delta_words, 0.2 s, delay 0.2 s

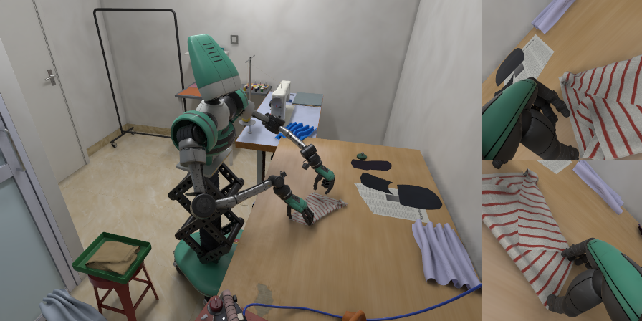R 250 915 1035, 2 100 0, 96 -2 -27, 72, tips 15 16 124, 21 102 125, 4 104 126, -13 102 122, -27 98 106. L 414 895 1210, 2 100 -2, -88 3 47, 32, tips 10 2 124, 21 -57 125, 6 -33 91, -8 -30 82, -19 -32 77. Base. Camera 1731, -1 51 86, 100 1 0

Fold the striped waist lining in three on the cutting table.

R down 1 tipaway 0 open 1t501499500i500502499m500499500r500500500l500501499 L left 8 down 1 near 7 cw 4 tipleft 1 open 1t500500500i500500500m500500501r500500500l502500500 B500500500
